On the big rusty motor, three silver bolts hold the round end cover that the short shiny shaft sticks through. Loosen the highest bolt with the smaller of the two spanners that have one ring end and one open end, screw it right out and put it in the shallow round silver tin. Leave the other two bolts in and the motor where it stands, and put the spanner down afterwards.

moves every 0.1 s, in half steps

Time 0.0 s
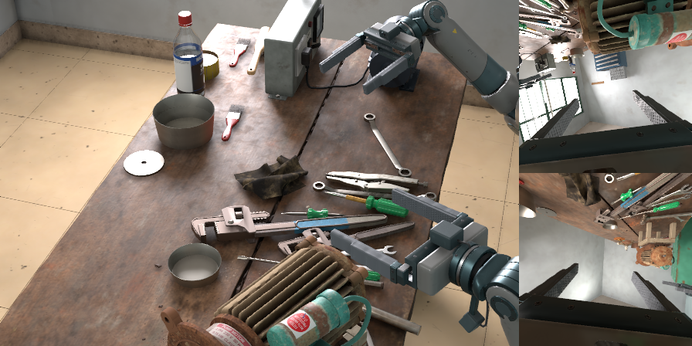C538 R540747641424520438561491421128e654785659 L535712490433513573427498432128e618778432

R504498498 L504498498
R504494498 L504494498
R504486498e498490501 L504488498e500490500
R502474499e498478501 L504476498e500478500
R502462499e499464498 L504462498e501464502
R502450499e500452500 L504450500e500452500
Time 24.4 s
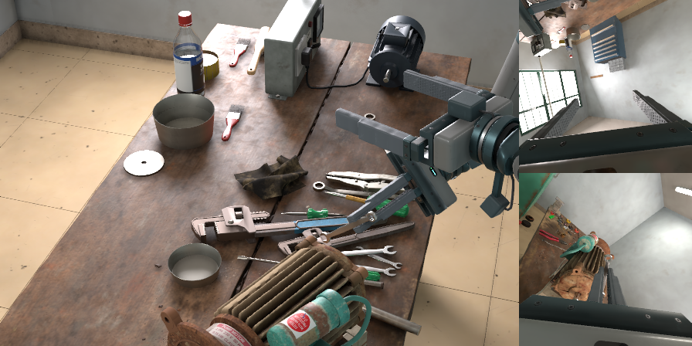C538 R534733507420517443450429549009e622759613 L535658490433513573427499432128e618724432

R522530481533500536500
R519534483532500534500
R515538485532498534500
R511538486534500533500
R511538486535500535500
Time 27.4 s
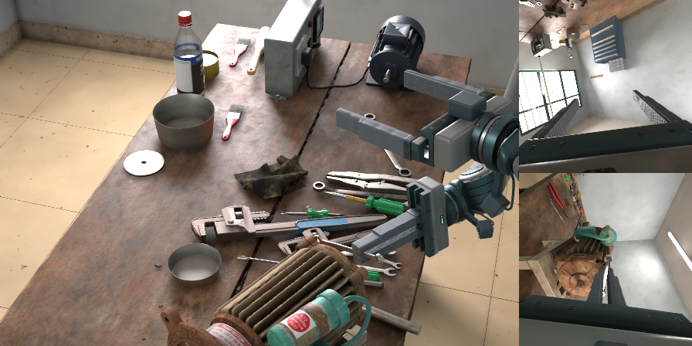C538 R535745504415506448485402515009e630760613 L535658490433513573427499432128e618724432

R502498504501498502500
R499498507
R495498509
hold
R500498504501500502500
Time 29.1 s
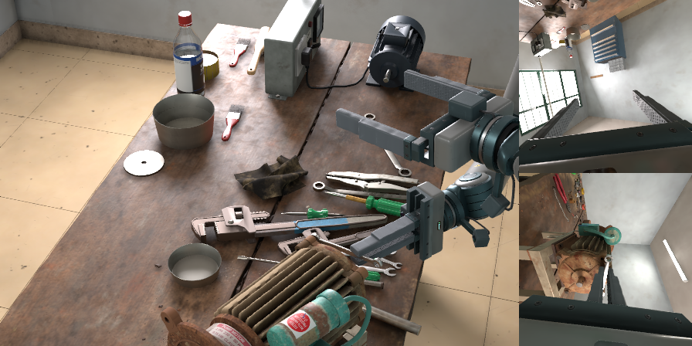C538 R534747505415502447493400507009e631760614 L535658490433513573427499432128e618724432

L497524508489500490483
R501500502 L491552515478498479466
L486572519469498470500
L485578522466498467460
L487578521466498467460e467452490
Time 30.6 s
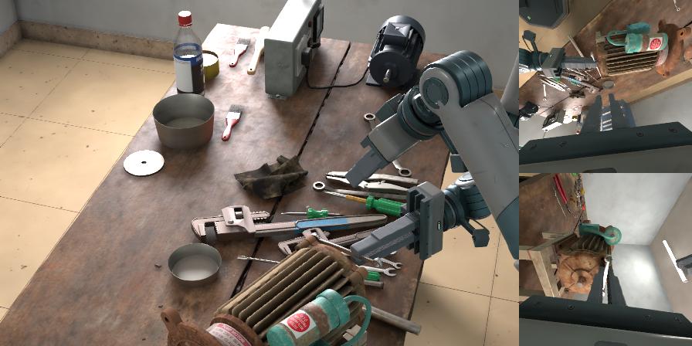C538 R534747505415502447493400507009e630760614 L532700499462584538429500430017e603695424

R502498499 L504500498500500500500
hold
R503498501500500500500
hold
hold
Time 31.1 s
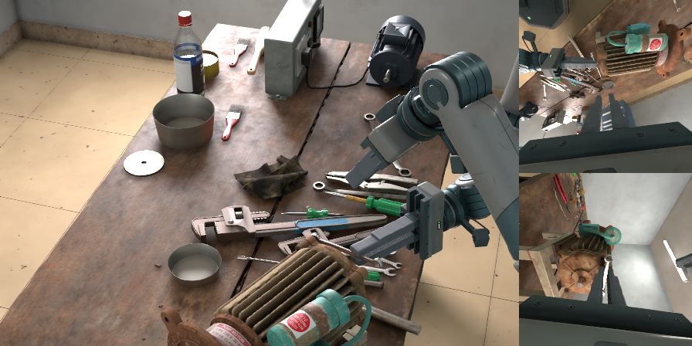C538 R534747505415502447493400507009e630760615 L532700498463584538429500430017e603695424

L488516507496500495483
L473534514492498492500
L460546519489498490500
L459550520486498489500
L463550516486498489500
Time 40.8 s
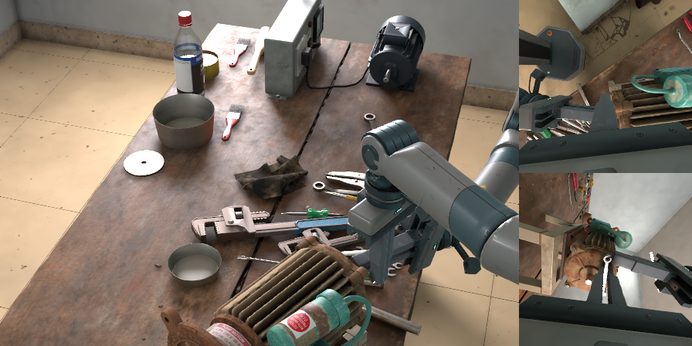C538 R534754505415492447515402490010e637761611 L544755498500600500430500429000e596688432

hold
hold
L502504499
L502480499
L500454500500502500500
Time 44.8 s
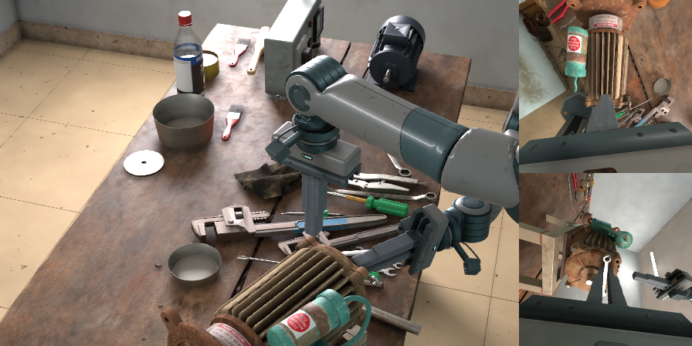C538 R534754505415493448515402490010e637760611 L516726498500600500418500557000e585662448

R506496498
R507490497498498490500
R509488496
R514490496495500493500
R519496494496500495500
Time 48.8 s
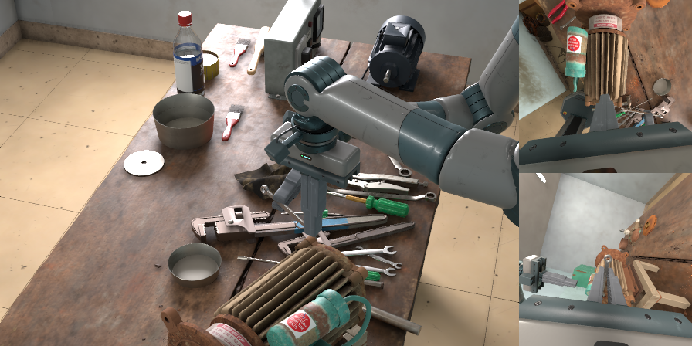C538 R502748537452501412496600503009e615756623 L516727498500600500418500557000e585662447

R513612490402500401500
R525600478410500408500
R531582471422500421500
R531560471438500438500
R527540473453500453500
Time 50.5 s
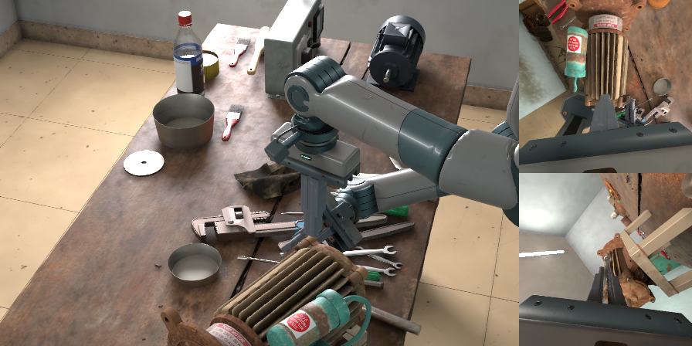C538 R508768529444479420557560444009e627763597 L516727498500600500418500557000e585662447

R513486490
R515486489
R511486491
R506488498504500505500
R497488503511500510500
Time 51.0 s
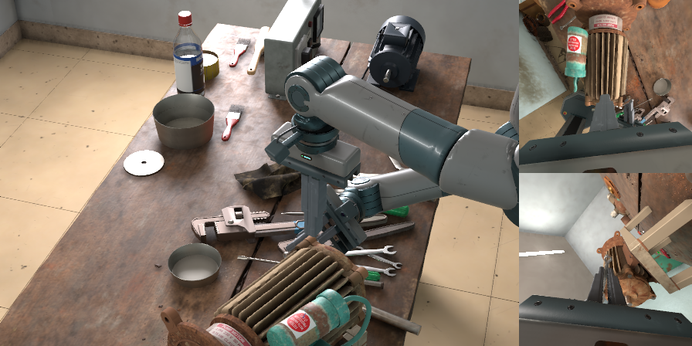C538 R509766528444479420557561445009e629763598 L516727498500600500418500557000e585662447

R492482508517500519500
R491480508520500522500
R492482508515500520500
hold
hold
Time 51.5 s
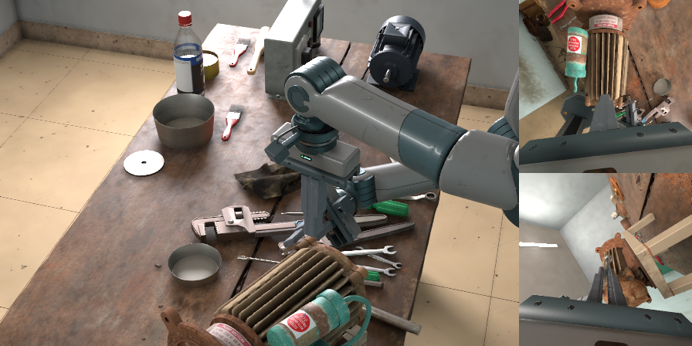C538 R509765529447483417552571452010e627763601 L516727498500600500418500557000e585662447

R497486503
L504498500
hold
R500490500496502502500
R505496496489502494500
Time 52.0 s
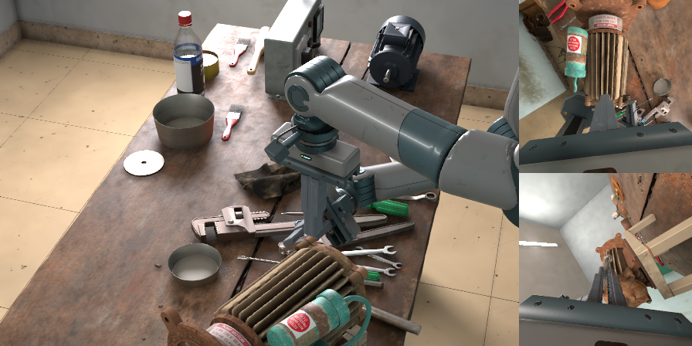C538 R508765529447483417551571452010e627763601 L516727498500600500418500557000e585662447

R508502492484502487500
R509504490481500486500 L504498498
R508508492484500487500
R504508498490500491500
R498510505495500493500
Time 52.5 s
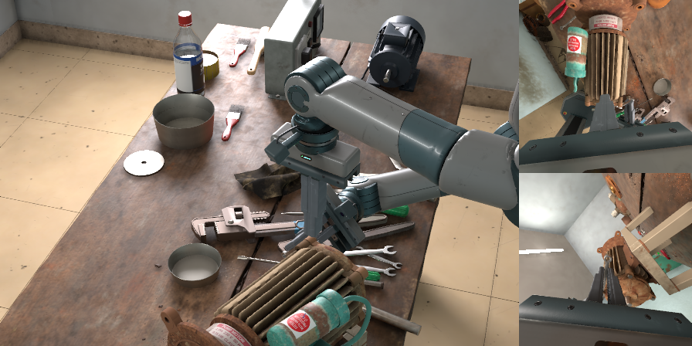C538 R509766528445478420556562445009e629763597 L516727498500600500418500557000e585662447

R495512513
R494508520504500505500
R494496527515500515500
R489478531528500529500
R483458531543500544500
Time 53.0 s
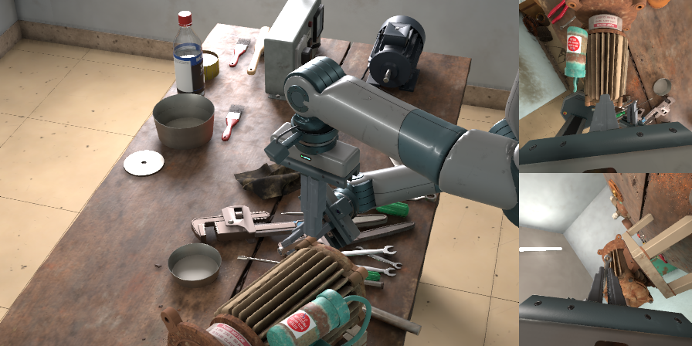C538 R507767532446480418552568449009e627763600 L516727498500600500418500557000e585663447

R478436529559500560500
R477416527574500575500
R483400521585502585500e450468600
R493390509587502591500
R509388496588500592500
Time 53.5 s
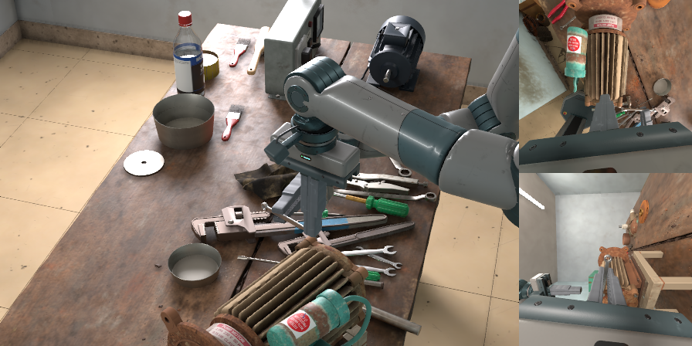C538 R503753537451496413512599489009e618758618 L516727498500600500418500557000e585662447

R522390481589500594500e457460582
R538398466591500593500e462470554
R550406454589500594500e469486518
R558420444589500594500e477502486
R566436436589500594500e485514461
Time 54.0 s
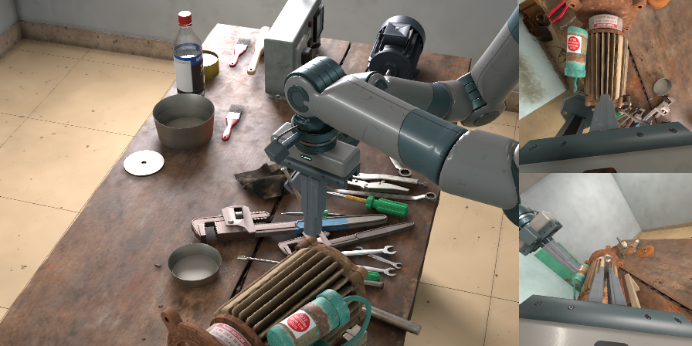C538 R510730530445520419445564553009e611753628 L516727498500600500418500557000e585663447

R573456431589500594500
R578474429588500592500
R577494427588500592500
R577516427589500594500
R573536431589500594500
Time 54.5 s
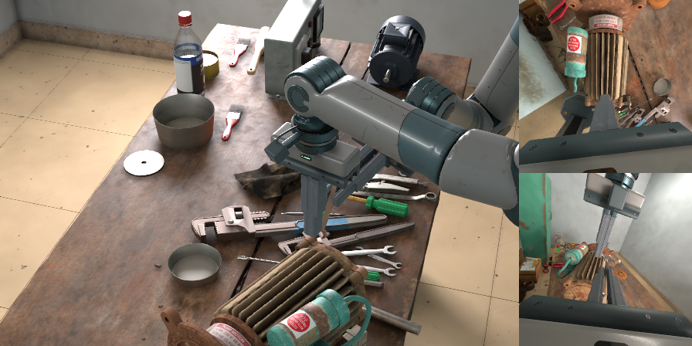C538 R525726515428525435430475567009e615758616 L516727498500600500418500557000e585662447

R569554437589500594500
R560570448589500594500
R551584456591500593500
R538588468587498589500
R526584480576498578500
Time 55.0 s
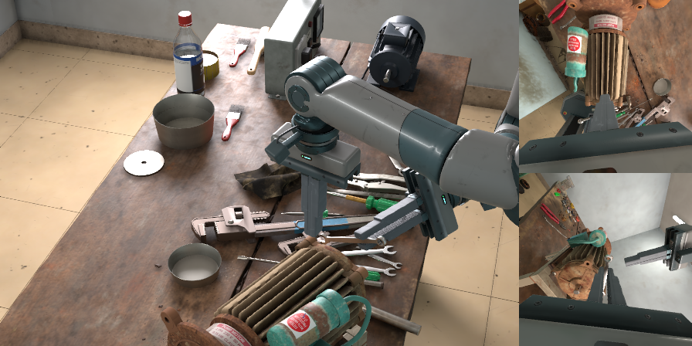C538 R536739505416511446468411532009e635761610 L516727498500600500418500557000e585662448

R517572488563498564500e555498491
R509558496548498549500e539500490
R504538498534500533500e520500491
R500520500
R496504500
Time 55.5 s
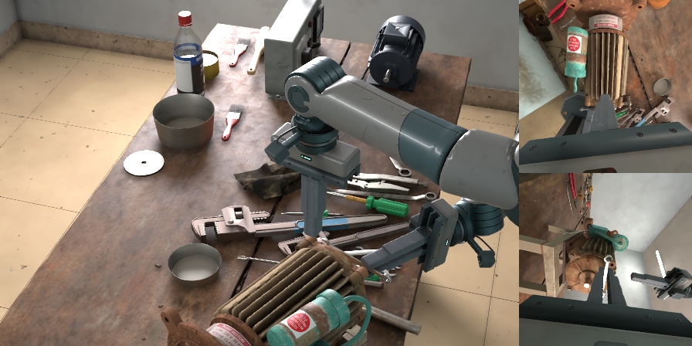C538 R538753503415497447508401493009e644761609 L516727498500600500418500557000e585662448

R494498501
hold
hold
R502498499501500502500
hold
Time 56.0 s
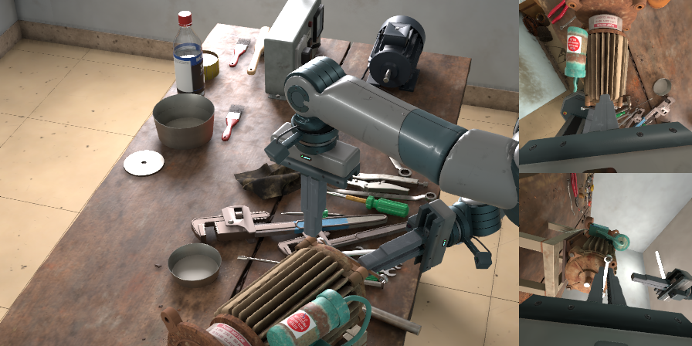C538 R537753503415497447508401492009e643761609 L516727498500600500418500557000e585662448

R502498499
hold
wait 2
R498496501
R494494502
R491494504
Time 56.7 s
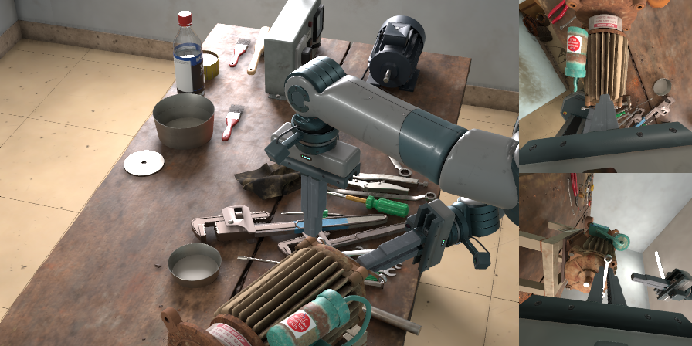C538 R536753503415497447509401492009e642761609 L516727498500600500418500557000e585662448

R489494505
R491496504503500503500
R493500505507500506500
R495504504508500509500
R499508503512500512500
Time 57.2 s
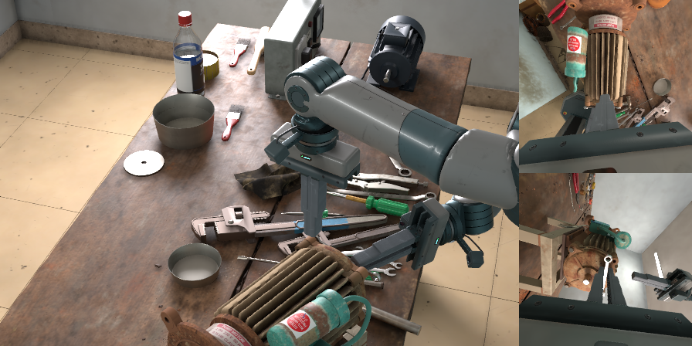C538 R534753505415496447511401489009e640761610 L516727498500600500418500557000e585662448

hold
R500504500
hold
R502498499501500502500
hold
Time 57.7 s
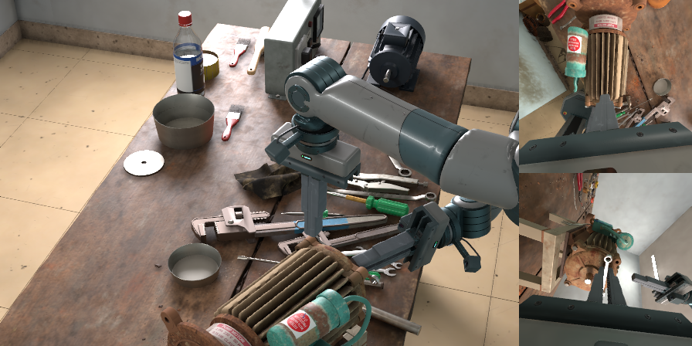C538 R534754505415495447515402485009e641761610 L516727498500600500418500557000e585662448

hold
hold
R501502502504500505500
R501504502508500508500
R501508502511500510500
R501508502511500510500
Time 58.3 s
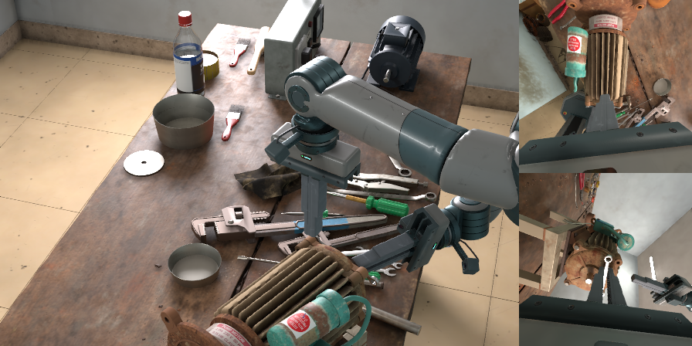C538 R534755505416493446519403483009e641761610 L516727498500600500418500557000e585662448

R500510504514498511500
R500512504514498511500
R500514504514498511500
R498516505513500510500
hold
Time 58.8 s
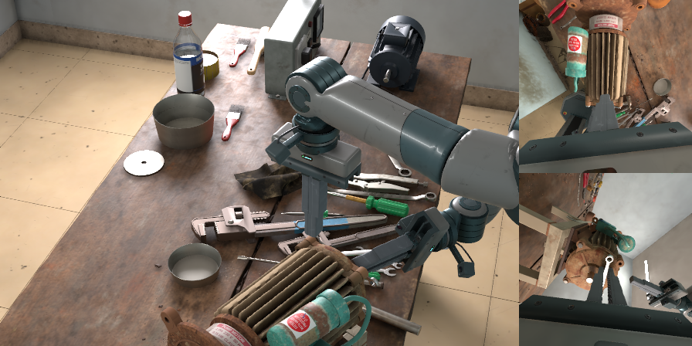C538 R534755505417491445525406478010e640761611 L516727498500600500418500557000e585663448

R500512504509500505500
hold
hold
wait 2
R500510504508502503500
R500512504509502507500
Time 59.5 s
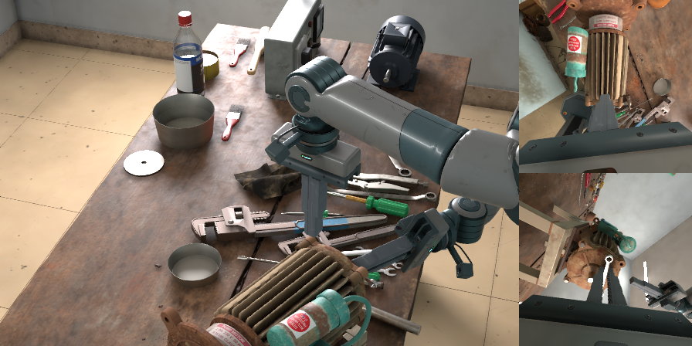C538 R533756505417491445526407476010e640760611 L516727498500600500418500557000e585663448

hold
hold
hold
hold
hold
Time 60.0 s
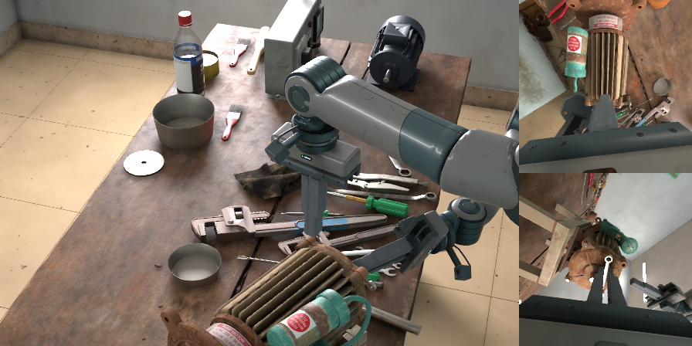C538 R533757505417491445528408474009e639760612 L516727498500600500418500557000e585662448

R503496501496502495500
R506490498488502488500
R508486494485502485500
R514488492485504485500
R520494491
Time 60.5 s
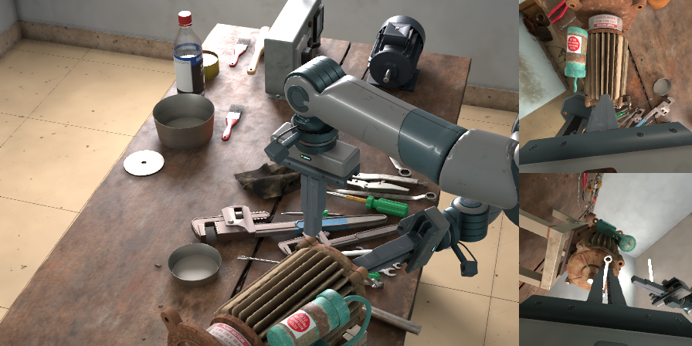C538 R534756505416494446520404481009e642761609 L516727498500600500418500557000e585662448

R525498491492502492500
R524490490486504489500
R519474489475506478500
R511454491460506463500e486504489
R507436495446502447500
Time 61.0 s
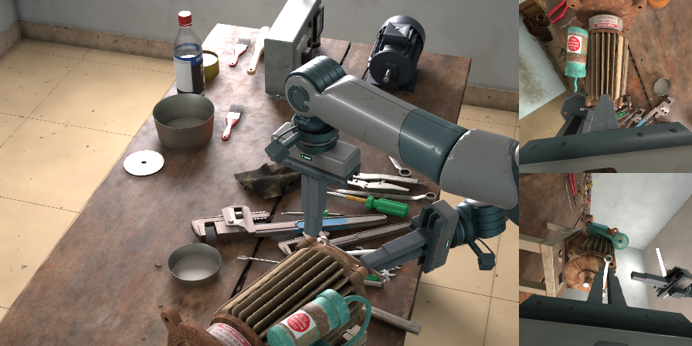C538 R538752503414497450507400493009e646761606 L516727498500600500418500557000e585662448

R495422504434500435500
R488412512425498424500
R477408523418498416500
R467408534413498409500
R456416545409498407500
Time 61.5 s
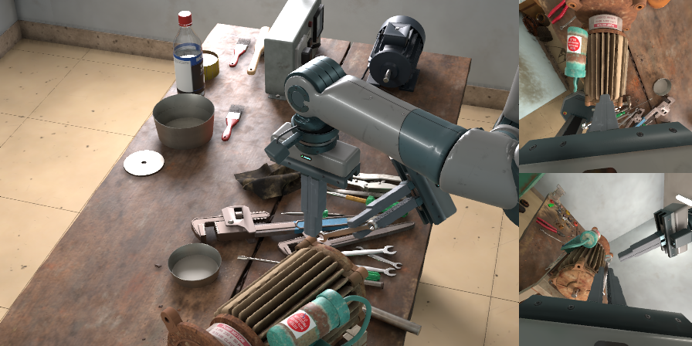C538 R533735507417517446455422545009e631762607 L516727498500600500418500557000e585662448

R446430556406498405500
R437448567406498404500
R430468574404500404500
R425488578404500404500
R425512578403500403500
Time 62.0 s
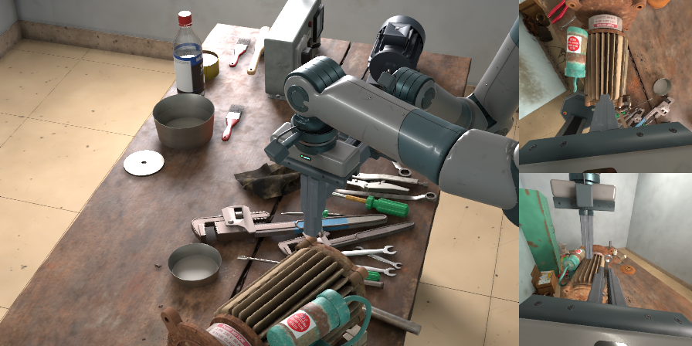C538 R517726523437527427430519568009e613757616 L516727498500600500418500557000e585662447

R426534576400500402500e490478557
R433556571400500400500e505490533
R441576560399502398500e518504501
R455592548399502398500e527516466
R471604532399502398500e533528435
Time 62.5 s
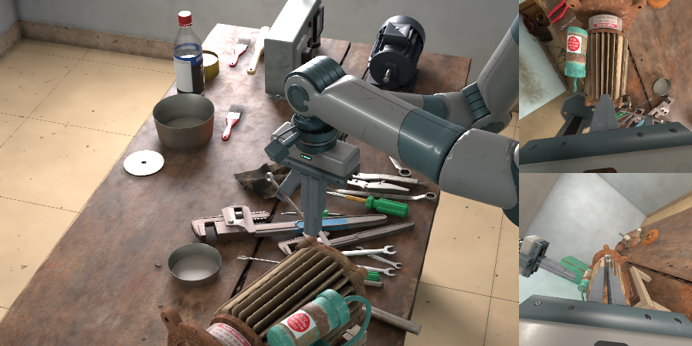C538 R504741536451509413476594523009e614756622 L516727498500600500418500557000e585662447

R489612516399502398500e538534412
R504610498403502403500
R517598484413502411500
R525580476428500425500
R525558478444500442500
